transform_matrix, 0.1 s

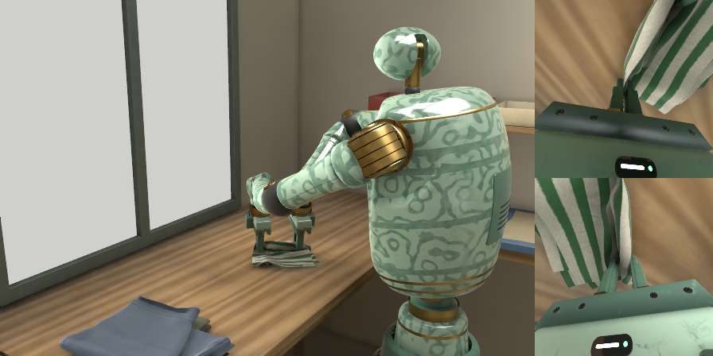R 467 -112 30, 13 -12 -98, 68 -71 18, 22. L 566 -43 30, 12 -13 -98, -68 71 -18, 4. Base. Camera -359 1367 685, 52 -82 -25, -85 -53 -1
right matrix: 0.719 0.683 0.128 0.467 0.695 -0.709 -0.121 -0.112 0.008 0.175 -0.984 0.030; gripper: 0.022
left matrix: -0.721 -0.682 0.122 0.566 -0.693 0.709 -0.130 -0.043 0.003 -0.178 -0.984 0.030; gripper: 0.004
base: 0.000 0.000 0.000

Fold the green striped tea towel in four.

right matrix: 0.719 0.683 0.129 0.467 0.695 -0.709 -0.121 -0.112 0.009 0.176 -0.984 0.032; gripper: 0.028
left matrix: -0.721 -0.682 0.123 0.567 -0.693 0.709 -0.131 -0.043 0.003 -0.180 -0.984 0.031; gripper: 0.022
